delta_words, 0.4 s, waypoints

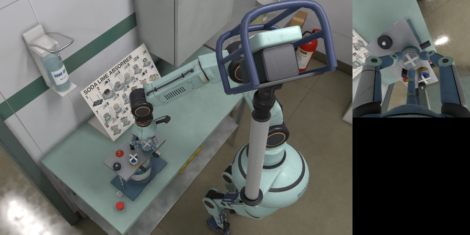R -113 1036 641, 0 100 0, -15 0 -99, 40, tips 0 -29 146, 24 13 146, -24 15 146. Base. Camera 1283, 0 80 60, 100 0 0

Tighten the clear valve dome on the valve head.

R up 1 near 1 cw 51 close 15t500532483i461479472m538476472 B500500500
